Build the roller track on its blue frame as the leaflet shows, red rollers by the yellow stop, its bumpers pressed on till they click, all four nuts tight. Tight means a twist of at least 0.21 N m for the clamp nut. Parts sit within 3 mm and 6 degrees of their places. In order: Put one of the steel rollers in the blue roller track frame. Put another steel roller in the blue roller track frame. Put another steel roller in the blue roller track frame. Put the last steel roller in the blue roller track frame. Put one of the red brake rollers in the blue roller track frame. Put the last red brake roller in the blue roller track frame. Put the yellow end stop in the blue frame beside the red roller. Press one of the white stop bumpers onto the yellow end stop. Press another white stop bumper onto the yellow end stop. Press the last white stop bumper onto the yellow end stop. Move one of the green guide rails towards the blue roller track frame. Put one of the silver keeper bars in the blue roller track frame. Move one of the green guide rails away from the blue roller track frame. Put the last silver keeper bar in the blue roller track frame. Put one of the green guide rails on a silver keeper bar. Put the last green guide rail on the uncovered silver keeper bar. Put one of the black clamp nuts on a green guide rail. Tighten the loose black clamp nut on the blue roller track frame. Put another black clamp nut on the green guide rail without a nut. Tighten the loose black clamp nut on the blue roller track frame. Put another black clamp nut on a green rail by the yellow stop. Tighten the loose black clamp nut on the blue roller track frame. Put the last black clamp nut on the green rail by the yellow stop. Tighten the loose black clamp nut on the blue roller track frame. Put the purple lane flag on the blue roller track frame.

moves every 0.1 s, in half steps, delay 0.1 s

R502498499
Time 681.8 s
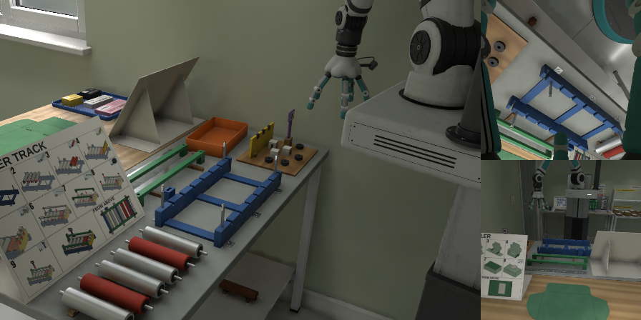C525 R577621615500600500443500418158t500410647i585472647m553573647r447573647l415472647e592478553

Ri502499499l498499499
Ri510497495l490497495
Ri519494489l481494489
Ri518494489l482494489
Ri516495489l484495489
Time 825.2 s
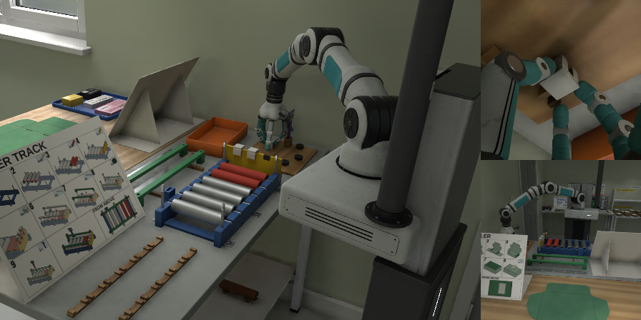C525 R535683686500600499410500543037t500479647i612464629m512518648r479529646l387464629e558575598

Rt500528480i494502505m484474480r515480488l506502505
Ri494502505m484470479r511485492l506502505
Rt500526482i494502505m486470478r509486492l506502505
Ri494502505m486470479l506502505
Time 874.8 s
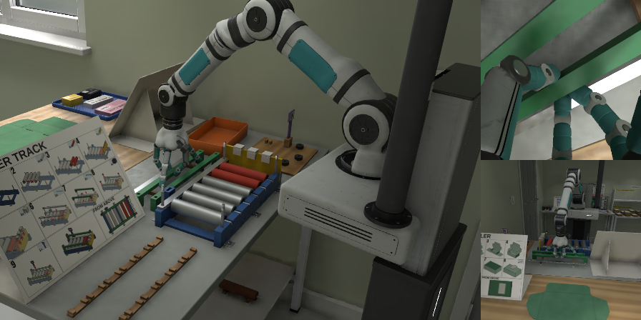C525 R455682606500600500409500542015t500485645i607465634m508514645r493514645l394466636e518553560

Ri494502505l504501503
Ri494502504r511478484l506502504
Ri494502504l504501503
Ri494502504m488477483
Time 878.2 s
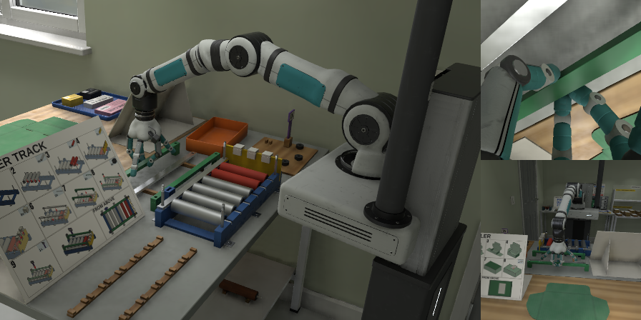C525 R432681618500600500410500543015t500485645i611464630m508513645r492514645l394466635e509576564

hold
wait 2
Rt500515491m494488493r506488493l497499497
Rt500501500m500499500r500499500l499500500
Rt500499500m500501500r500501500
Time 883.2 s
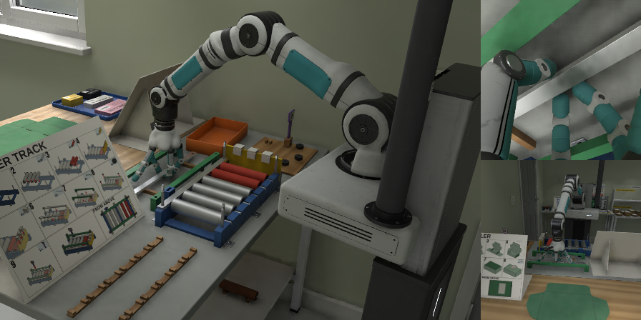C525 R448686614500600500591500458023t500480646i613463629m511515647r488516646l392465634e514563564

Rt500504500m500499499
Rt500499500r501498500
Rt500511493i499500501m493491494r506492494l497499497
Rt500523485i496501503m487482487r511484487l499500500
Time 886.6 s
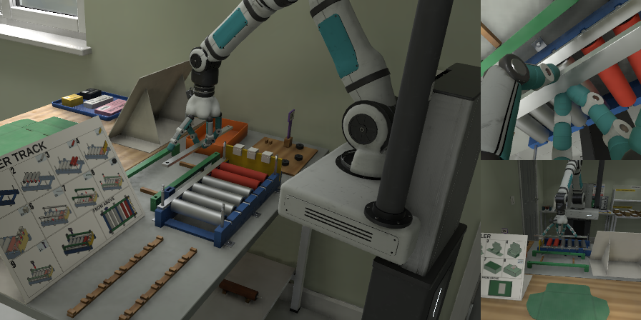C525 R478653598500600500591500458014t500485645i611464630m506513645r493513645l388463629e541524546

R585498433
R584498432
R584498432
R582498433
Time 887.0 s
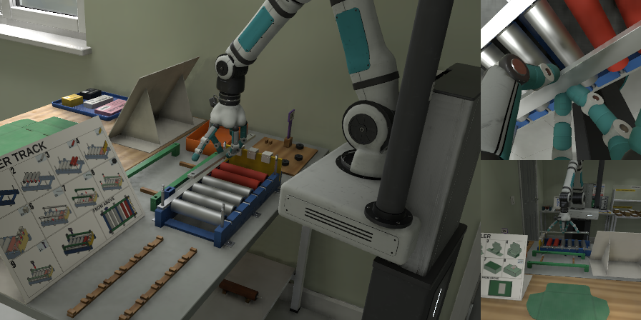C525 R499653582500600501591501458014t500485645i611464630m506513645r493513645l388463629e553516537

R576506438
R565516446
R544520465
R520520484
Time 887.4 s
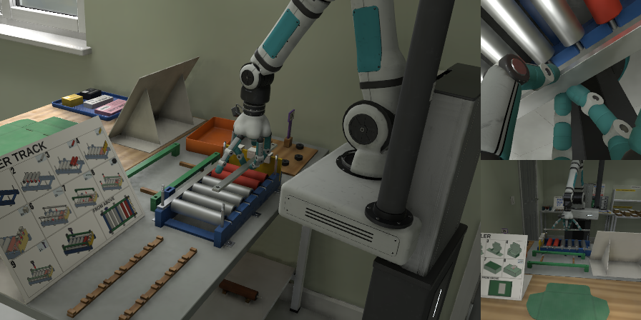C525 R513654571500600501591500458014t500485645i611464630m506513645r493513645l388463629e563511529

R508512497
R503504500
hold
hold
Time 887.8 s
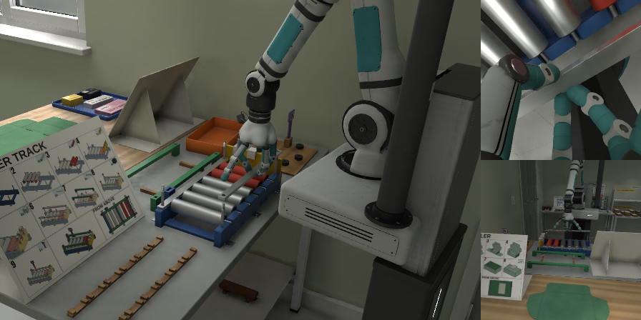C525 R517657567500600500591500458014t500485645i611464630m506513645r493513645l388463629e562512529

hold
hold
hold
R500498500
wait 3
R503506500507498505500
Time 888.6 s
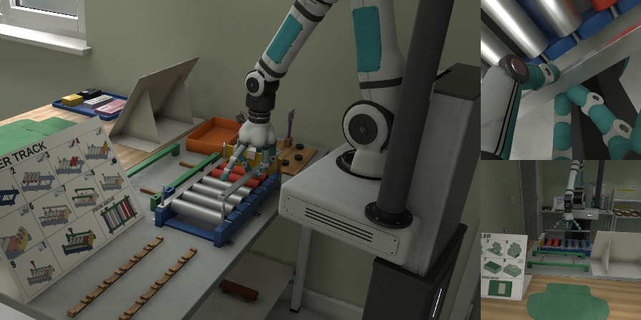C525 R517658567500600500591500458014t500485645i611464630m506513645r493513645l388463629e562512529

R504512499513498510500
R504512499509500508500
R503510500
R503512500
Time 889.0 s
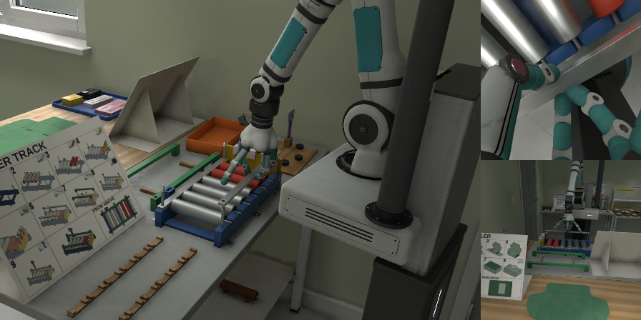C525 R517660567495600506591507458014t500485645i611464630m506513645r493513644l388463629e562512529

R503512500
hold
R503500500
hold
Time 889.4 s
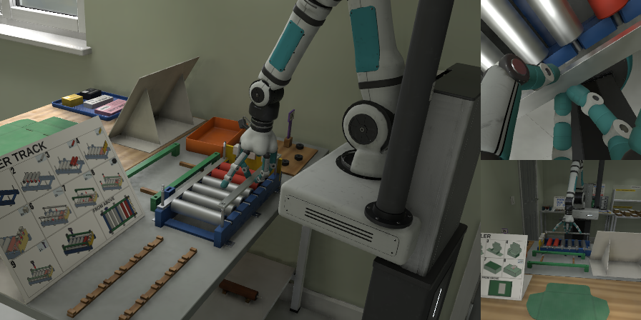C525 R517662567495600506591507458014t500485645i611464630m506513645r493513644l388463629e560512530

hold
hold
R498508501499500496500
R496516501499500493500
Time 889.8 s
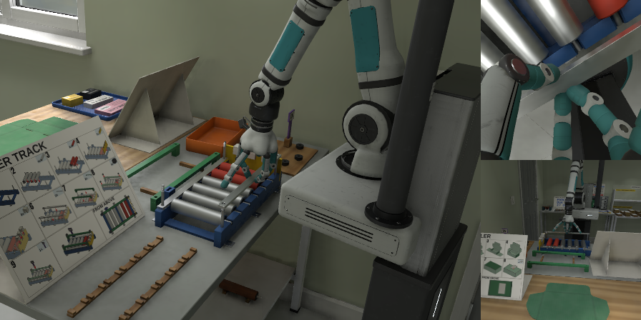C525 R517662567496600506591506458014t500485645i611464630m506513645r493513644l388463629e560512530

R499514498498500494500
R506506498
R508502501
R507504502
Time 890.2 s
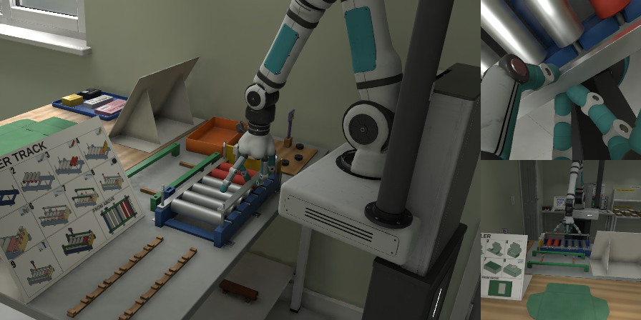C525 R517665567499600505591503458014t500485645i611464630m506513645r493513644l388463629e557514533

R501502504
R497502502
hold
R502500499
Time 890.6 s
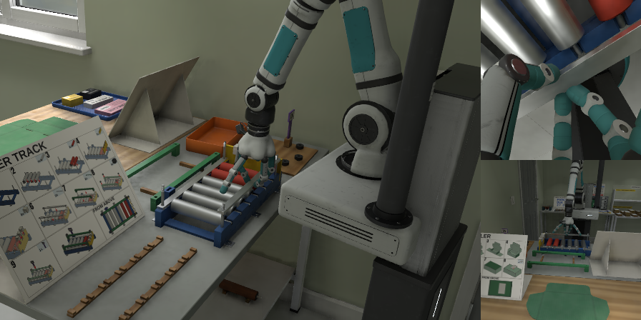C525 R517666568499600505591502458014t500485645i611464630m506513645r493513644l388463629e556514534

hold
hold
hold
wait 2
R503510500501500502500
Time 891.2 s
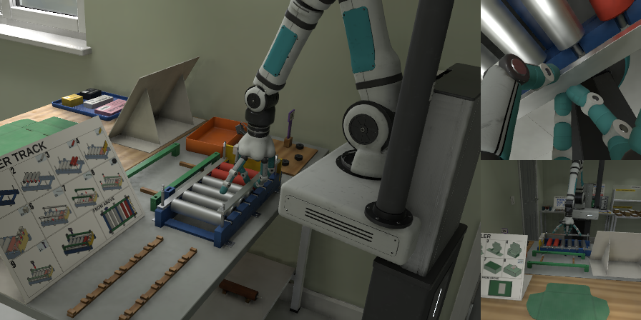C525 R517666567499600505591503458014t500485645i611464630m506513645r493513644l388463629e555514534

R504522499502500503500
R502534499
R502538499
R501536502
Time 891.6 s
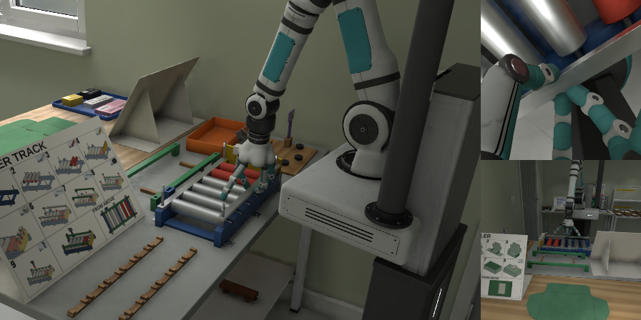C525 R517672567498600506591504458014t500485645i611464630m506513645r493513644l388463629e552516537

R501528502
R503514500
hold
hold
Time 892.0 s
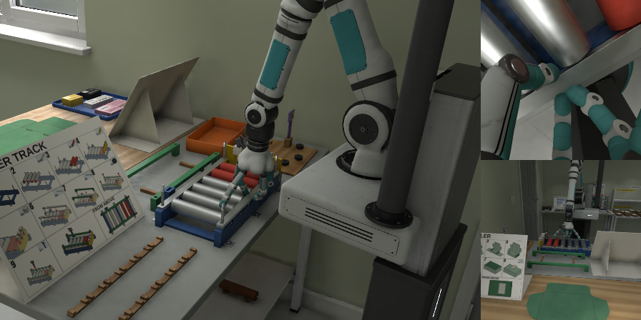C525 R517677567498600506591504458013t500484645i611464630m506513645r494513644l388463629e547519541

R503504500t500515491m495488493r505489493
Rt500501500i500501500m500499500r500499500
Rt500499500i500501500m500501500r500501500
Ri500499500m501501500r500501500
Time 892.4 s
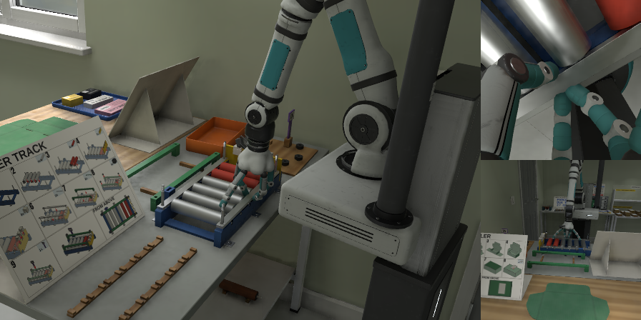C525 R517677567498600506591504458014t500483646i610464630m506512644r493512644l388463629e547519541

Rt500501499i501499500m500501500r499501500
Rt500500499m500501500r499502501
R500492500t500499499m501502500r498504502
R500478500r497504502
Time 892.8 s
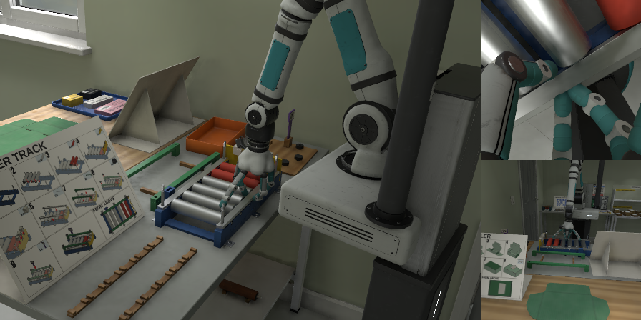C525 R517677567498600506591504458018t500481646i611464630m507515645r493514643l388463629e547519541

R494460505t500499499i499500500
R486450514t500499500i500500499m503502500
R457460536t500498501i501500499m504502501r497501501l499500500
R431476557497500500500m504502501
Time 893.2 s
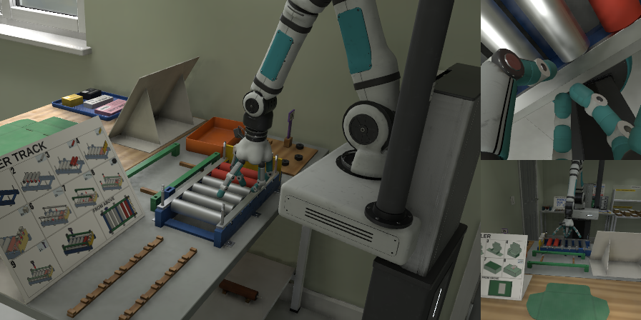C525 R514669570498600506591505458023t500480645i610464630m509516645r490517645l388463629e552516537

R412490569496500498500t500498501i502499499r497501501
R406496574496500498500i500500501m502501501r498501501
R406500574496500498500i501500500
R407500576496500501500
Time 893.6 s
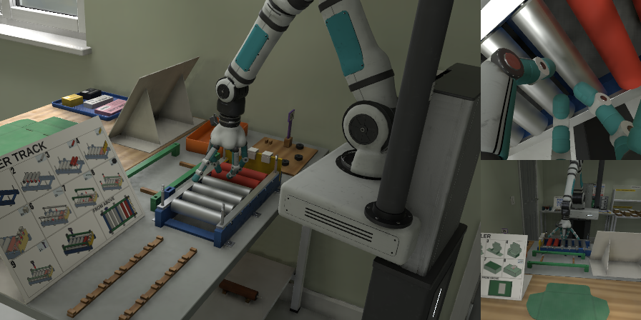C525 R495667584499600503591502458028t500478646i613463629m512518646r487518646l387463629e544521543

R407504573496500501500
R410512571497500500500
R426526558
R446534545
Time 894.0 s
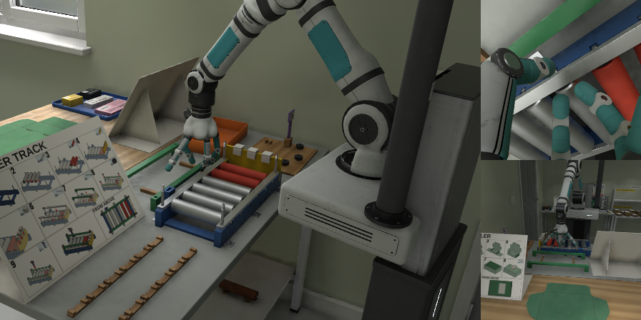C525 R475669599501600500591499458028t500478646i613464629m513518646r487518646l387463629e532533553

R471532525
R490526510
R500514500
hold
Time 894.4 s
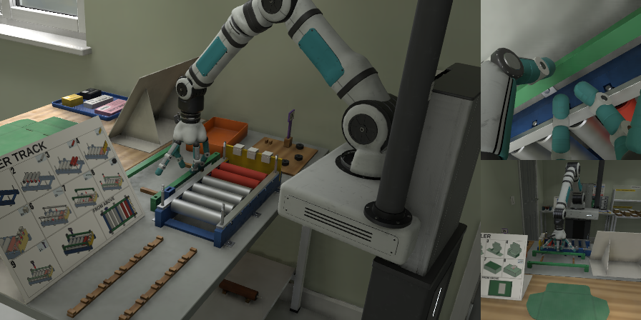C525 R469676604501600500591500458028t500478646i613464629m513518646r487518646l387463629e526541558

hold
hold
hold
R503510500
R503520500
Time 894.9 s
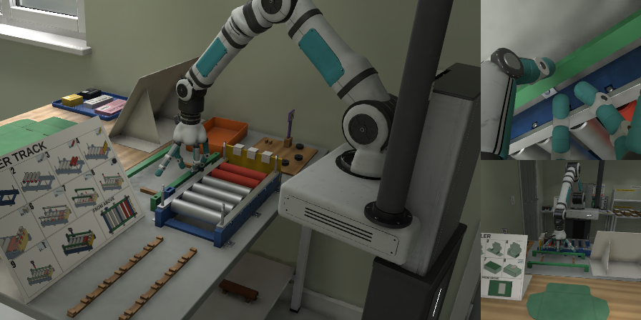C525 R469676604500600500591500458028t500478646i613464629m513518646r487518646l387463629e525542558

R503526500
R503524500
R502514499498500501500
hold
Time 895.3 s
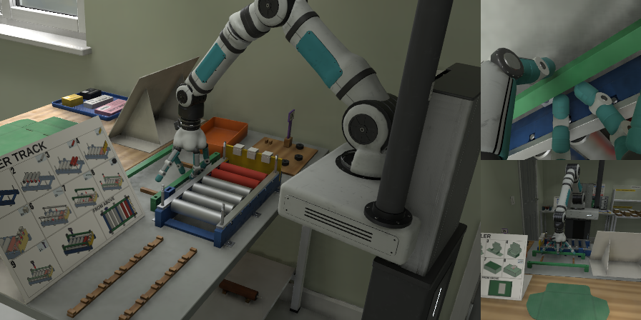C525 R469681604500600500591500458028t500478646i613464629m513518646r487518646l387463629e524545559

R503498500
hold
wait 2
Rt500503500m498497500r501498500
Rt500504500m497496500r502497500
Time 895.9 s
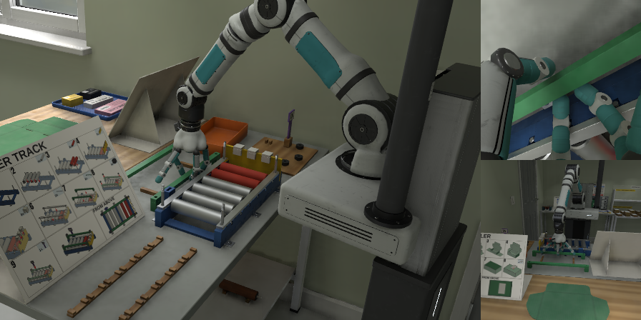C525 R469682604500600500591500458028t500478646i613464629m513518647r487518646l387463629e524545560

Rt500504500m497496500r502496500
Rt500504500m497496500r503496500
Rt500504500m497495500r503496500
Rt500501500m499499499r501500500
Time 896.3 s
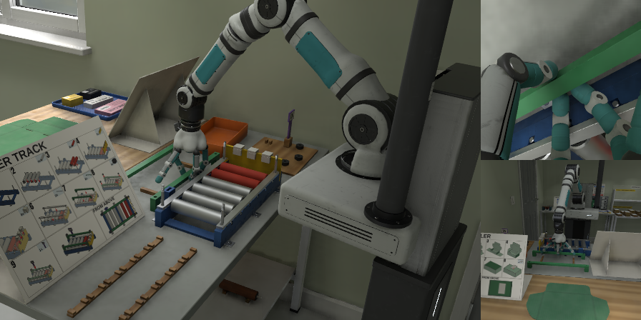C525 R469682604500600500591500458020t500482647i613464629m510515647r489515647l387463629e524545560

Rt500511493i498500502m493490493r506492494l502501502
Rt500522485i495501504m488482486r512483487l506502505
Rt500530477i493502506m484476480r515477481
Rt500528479i494502505r514478483l506502505
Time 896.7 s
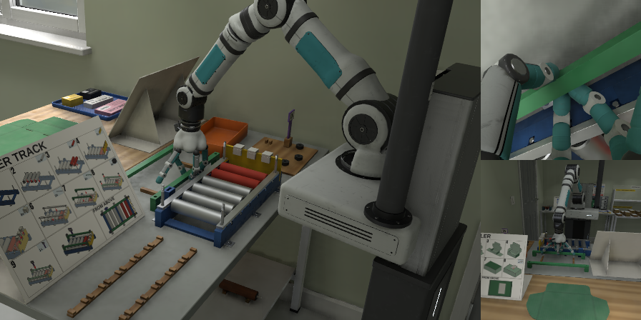C525 R469682604500600500591500458015t500484645i610464632m508513646r492513645l391465632e524545560

Ri494502505m486477482l506502505
Ri494502505m487477482l506502505
Ri494502505r512479483l506502504
Ri494502504l506502504
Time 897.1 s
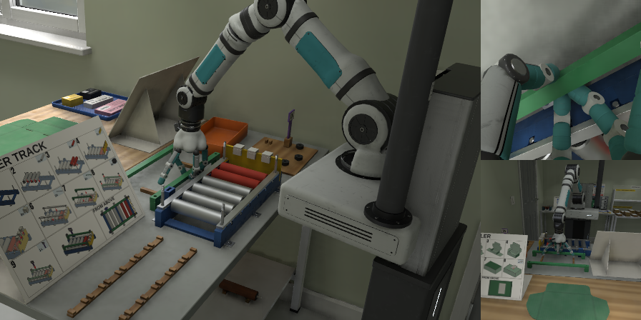C525 R469682604500600500591500458014t500484645i603466637m507513646r492513645l397467638e524545560

Ri497501502m488477482l507502504
Rr511478484l507502504
Ri497501501l506502504
Ri497501502l505502503
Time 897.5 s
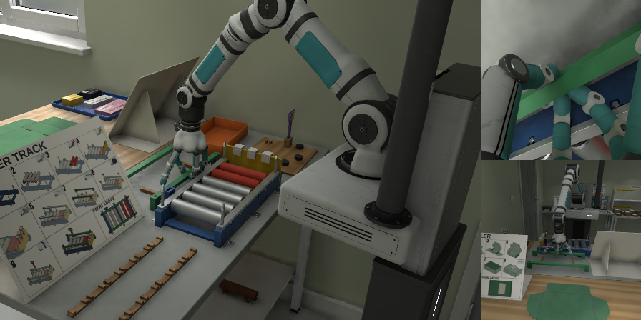C525 R469682604500600500591500458014t500484645i599468640m507513645r492513645l405469642e524545560

R502496499
Ri496501502m488476482l501500500
Ri498501501l501500500
hold
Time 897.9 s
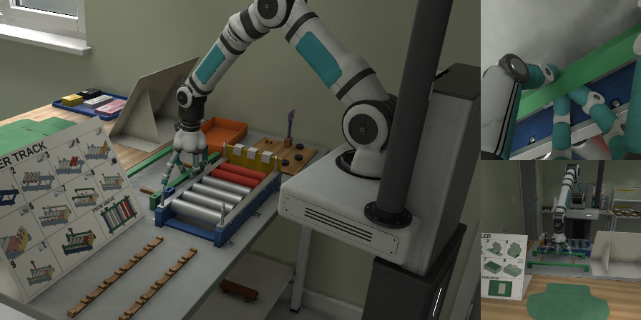C525 R469682603500600500591500458014t500484645i594469643m507513645r492513645l409470644e524545560

Rt500528479i507498494m489476482r510478484l492498495
Ri509497493l488496492
Ri511496492l487496491
Ri513496490l487496491
Ri510497492l489496491
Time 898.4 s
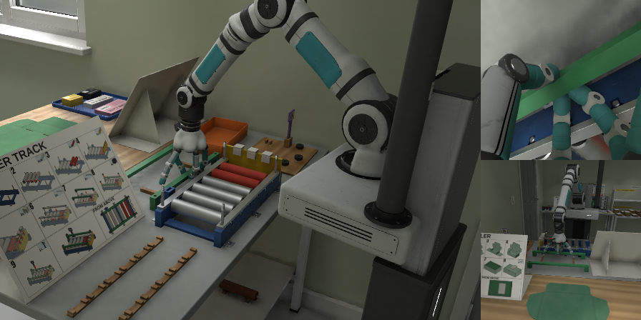C525 R469682603500600500591500458014t500484645i602467637m508513645r492513645l399467638e524545560

hold
hold
hold
hold
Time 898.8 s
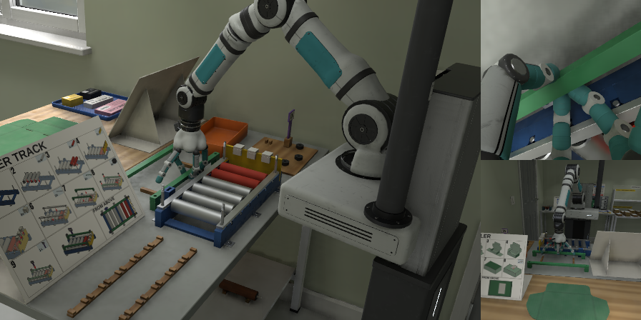C525 R469682603500600500591500458014t500484645i611464630m508513645r492513645l389464630e524545560

hold
R503488500
R503476500
R503462500
R503450500
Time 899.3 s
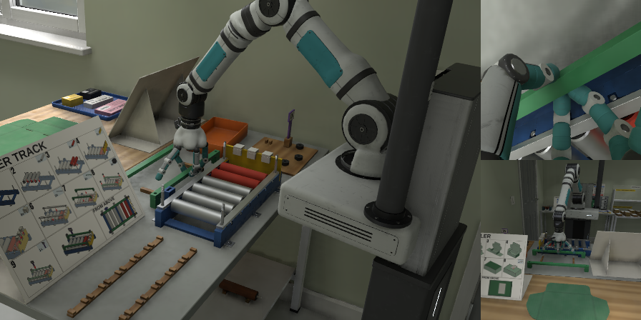C525 R469679604500600500591500458014t500484645i611464630m508513645r492513645l388464629e524544559

R502436499
R503426498
R505414491
R508406484
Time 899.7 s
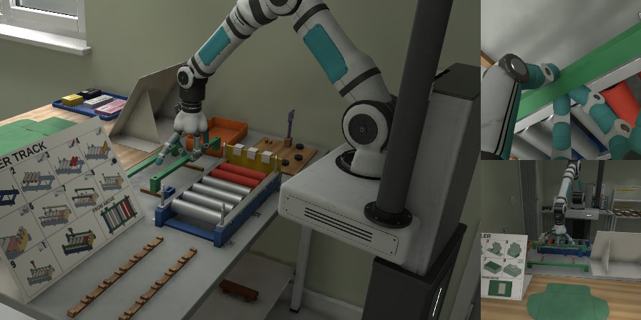C525 R469665603500600500591500458014t500484645i611464630m508513645r492513645l388464629e529537555

R515412468
R523430451
R526460439
R527488438
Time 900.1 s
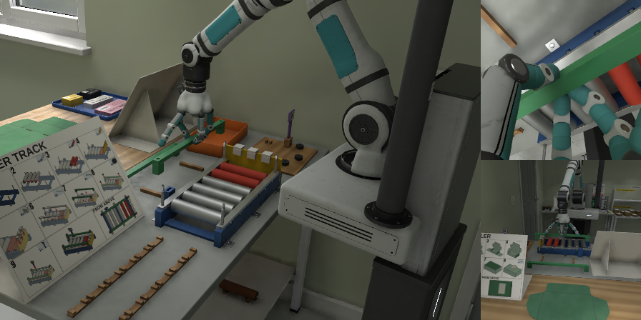C525 R472649597499600500591501458014t500484645i611464630m508513645r492513645l388464629e537526547

R521506453499500498500
R513510474
R507506489
R503500498
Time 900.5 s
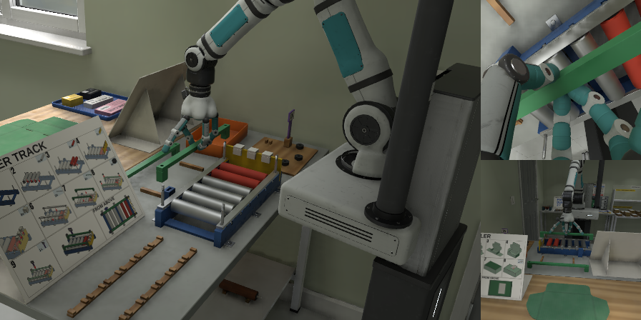C525 R476649587500600500591500458014t500484645i611464630m508513645r492513645l388464629e541522541

hold
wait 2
R504506502502500503500
R506512501504500505500
R506514501
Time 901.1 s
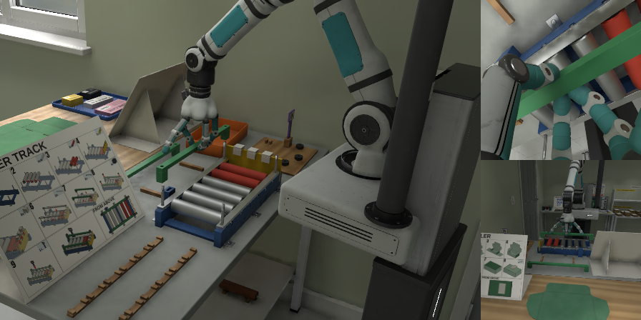C525 R476650587499600500591501458014t500484645i611464630m508513645r492513645l388464629e541522541

R504512499
R503512500
R503510500
R503506500
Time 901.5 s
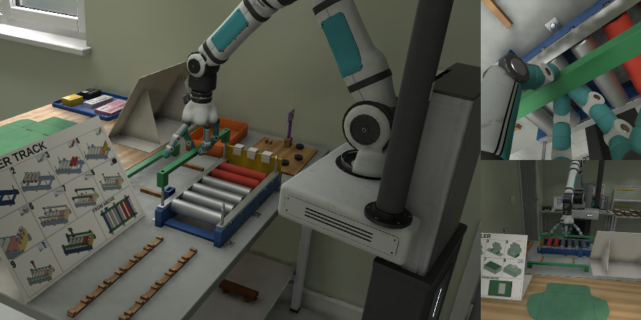C525 R476653587498600501591502458014t500484645i611464630m508513645r492513645l388464629e540523542

hold
hold
hold
hold
R500506500
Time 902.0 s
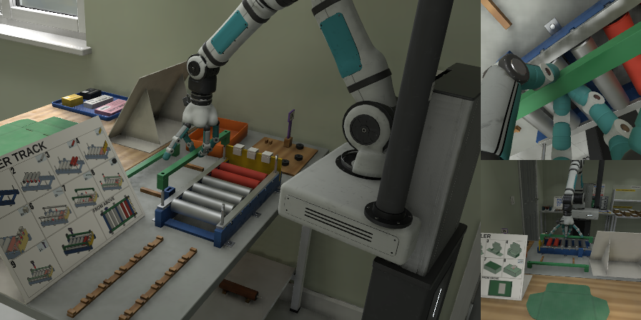C525 R477655587498600501591502458014t500484645i611464630m508513645r492513645l388464629e539523542

R497514500501500502500
R502514499
R508508497
R510502500
